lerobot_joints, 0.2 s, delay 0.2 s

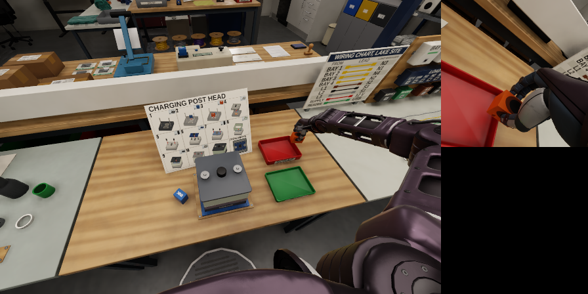R joints 87 70 -117 78 65 -28 45, 524 -464 112, 0 -1 -100, 96 -27 1, 26, tips 12 19 104, 20 58 105, 4 58 105, -8 33 50, -18 33 45. Torso joints 727. Base. Head -13 52. Camera 124 -20 642, 61 -13 -78, -22 -98 0
{"j1.pos": 86.9, "j2.pos": 70.3, "j3.pos": -117.5, "j4.pos": 78.3, "j5.pos": 65.5, "j6.pos": -28.4, "j7.pos": 45.1, "grip.pos": 32, "thumb_x.pos": 12.4, "thumb_y.pos": 19.0, "thumb_z.pos": 104.2, "index_x.pos": 20.0, "index_y.pos": 57.6, "index_z.pos": 105.3, "middle_x.pos": 4.5, "middle_y.pos": 57.9, "middle_z.pos": 105.3, "ring_x.pos": -8.0, "ring_y.pos": 33.1, "ring_z.pos": 49.9, "little_x.pos": -17.6, "little_y.pos": 32.9, "little_z.pos": 44.8, "t1.pos": 727.0, "forward.pos": 0.0, "left.pos": 0.0, "turn_left.pos": 0.0, "pan.pos": -12.7, "tilt.pos": 51.5}

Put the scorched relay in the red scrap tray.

{"j1.pos": 83.4, "j2.pos": 66.7, "j3.pos": -118.3, "j4.pos": 85.0, "j5.pos": 47.9, "j6.pos": -30.4, "j7.pos": 66.7, "grip.pos": 14, "thumb_x.pos": 15.7, "thumb_y.pos": 47.2, "thumb_z.pos": 93.5, "index_x.pos": 17.8, "index_y.pos": 42.9, "index_z.pos": 101.2, "middle_x.pos": 4.3, "middle_y.pos": 44.0, "middle_z.pos": 100.0, "ring_x.pos": -8.0, "ring_y.pos": 34.1, "ring_z.pos": 47.9, "little_x.pos": -17.6, "little_y.pos": 33.9, "little_z.pos": 43.8, "t1.pos": 727.4, "forward.pos": -0.1, "left.pos": 0.0, "turn_left.pos": 0.0, "pan.pos": -12.6, "tilt.pos": 51.5}
